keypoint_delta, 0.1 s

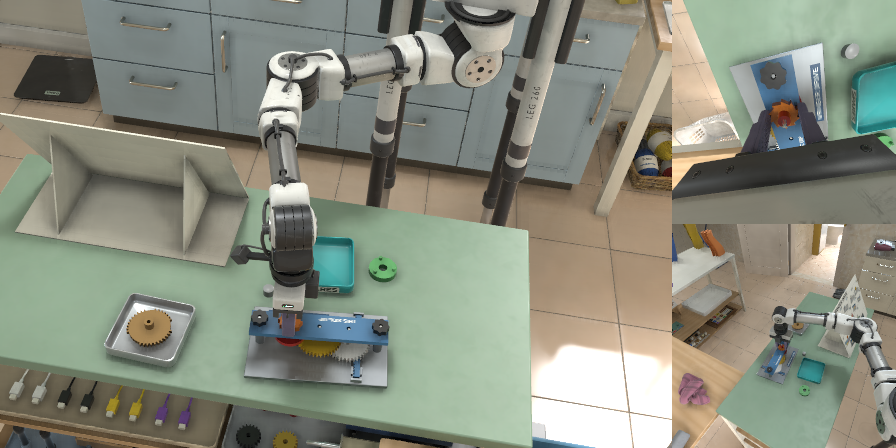R -16 1068 806, 0 100 0, 5 0 100, 38. Base. Camera 2008, 4 72 69, 100 -6 0

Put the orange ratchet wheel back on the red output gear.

R500502500499499484501499516
